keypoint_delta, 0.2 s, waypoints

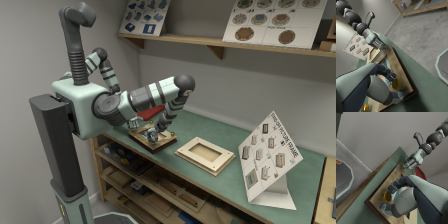R -90 684 1023, 0 100 0, -68 0 73, 36, tips 13 15 104, 20 64 105, 5 63 105, -9 34 55. L -238 685 1182, -1 100 1, -83 -1 56, 37, tips 13 -15 104, 20 -64 105, 6 -64 106, -9 -33 55. Base. Camera 1617, 0 43 90, 100 1 0

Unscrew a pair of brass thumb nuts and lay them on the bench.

R502501499460499481538499520t499501500i501500500m500500500r500500499 L500500500535500522466500475t500500500i500499500m500500500r500500499 B500501500
